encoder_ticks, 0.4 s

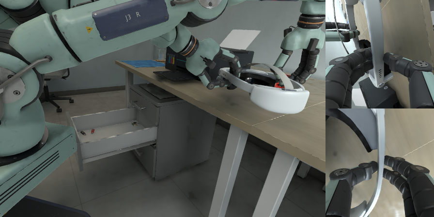R joints 49 46 -23 23 -13 102 -18, 496 -869 549, 26 -7 -96, 24 -96 14, 4, tips 0 -14 176, 15 14 178, -15 12 177. L joints -61 85 26 39 110 -34 -126, 442 -668 547, 46 -74 -49, -14 49 -86, 14, tips 0 18 176, 15 -15 177, -15 -23 177. Torso joints 295. Camera -209 -575 673, 91 18 -38, 22 -97 7
2609,2569,1782,2305,1905,3207,1841,4,0,-14,176,15,14,178,-15,12,177,1350,3016,2343,2493,3297,1666,611,14,0,18,176,15,-15,177,-15,-23,177,295

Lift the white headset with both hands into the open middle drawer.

2589,2530,1783,2378,1913,3162,1856,0,0,7,165,15,-2,171,-15,-4,170,1355,2986,2322,2544,3270,1689,648,0,0,-4,166,15,0,171,-15,-7,172,295
